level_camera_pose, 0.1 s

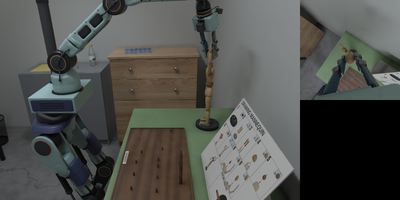R 274 246 1131, 25 94 22, 70 -2 -72, 33. Base. Camera 630, -2 38 92, 100 4 0
R568562533525594522570498428033 B500500500

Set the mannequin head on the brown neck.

R568563533525594522570498428000
